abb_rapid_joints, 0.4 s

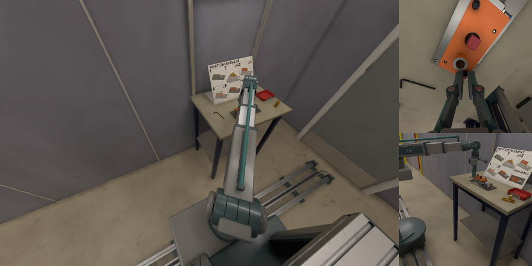R joints 41 97 115 115 0 -96 15, 569 -450 915, 0 0 -100, -83 -56 0, 8. Torso joints 573. Base. Camera 24 137 1558, 58 -27 -77, -43 -90 0
MoveAbsJ [41.1,96.6,115.4,115.4,0.2,-96.4,14.8], vmax, fine, tool0;
g_MoveTo 8.0;
Set_torso [573.5];
Set_base [0.0,0.0,0.0];

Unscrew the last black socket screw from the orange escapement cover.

MoveAbsJ [41.6,96.5,116.7,116.7,0.0,-96.4,-47.7], vmax, fine, tool0;
g_MoveTo 6.0;
Set_base [0.0,-0.2,0.0];
